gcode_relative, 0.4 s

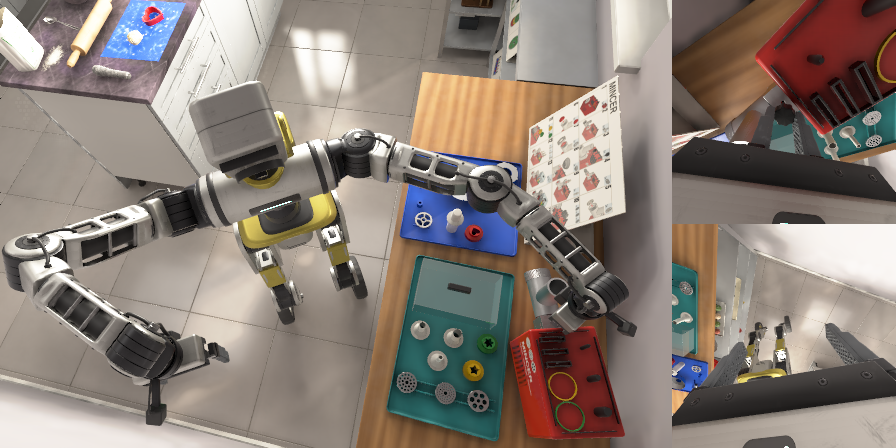R 404 -230 1259, 0 0 -100, 0 -100 0, 110. L 524 537 1044, 0 0 -100, 35 -94 0, 26. Base. Camera 601 63 2076, -42 5 -90, 31 95 -9

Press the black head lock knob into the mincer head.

T2 G91 G1 X-1.5 Y-0.2 Z-2.6 A0.0 B0.0 C0.0 S0.0
